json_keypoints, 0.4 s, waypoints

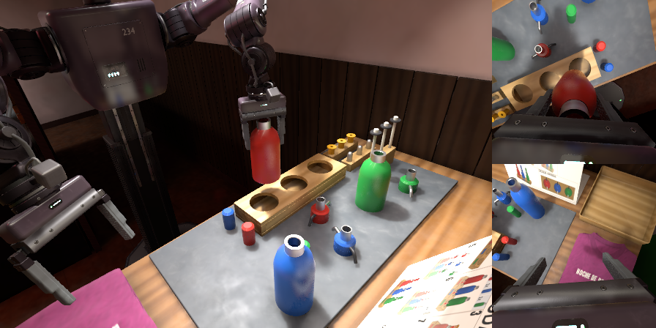R 646 -279 254, 39 22 -89, 48 -88 0, 110. L 529 173 234, 6 -3 -100, -48 -88 0, 79. Base. Camera 1024 -270 585, -68 51 -53, 64 76 -8
{"right": {"points": [599.1, -304.9, 361.1, 614.9, -221.8, 254.0, 677.6, -335.7, 253.8]}, "left": {"points": [521.8, 177.4, 353.2, 505.2, 130.0, 233.5, 553.2, 217.0, 233.6]}, "base": [0.0, 0.0, 0.000]}

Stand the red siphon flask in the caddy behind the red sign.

{"right": {"points": [598.9, -304.2, 361.7, 614.8, -221.1, 254.6, 677.4, -335.0, 254.5]}, "left": {"points": [539.4, 324.7, 337.5, 525.1, 281.6, 217.6, 568.4, 360.5, 217.9]}, "base": [-0.1, 0.1, 0.000]}
